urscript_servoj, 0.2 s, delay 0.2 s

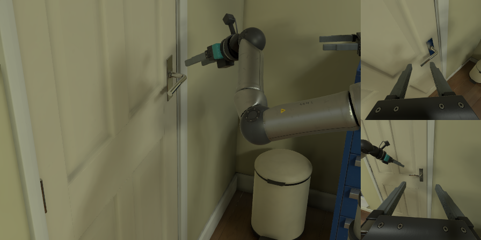R joints -35 12 72 128 -65 67 -49, 247 -380 1141, 95 30 -7, 29 -95 -13, 80. L joints 65 9 -62 95 -158 75 31, 558 -110 1141, 77 -33 -54, -52 -82 -24, 48. Torso joints 336. Camera 12 1342 1869, 33 -80 -51, -93 -38 -1
servoj([-0.6165, 0.2056, 1.2599, 2.2410, -1.1400, 1.1689, -0.8487]) # right
rq_move(0) # right
servoj([1.1307, 0.1562, -1.0784, 1.6574, -2.7571, 1.3014, 0.5448]) # left
rq_move(101) # left
set_torso([0.336])

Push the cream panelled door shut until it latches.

servoj([-0.6168, 0.2049, 1.2600, 2.2420, -1.1409, 1.1681, -0.8482]) # right
servoj([1.1165, 0.1676, -1.0843, 1.7255, -2.7685, 1.3495, 0.5717]) # left
rq_move(2) # left
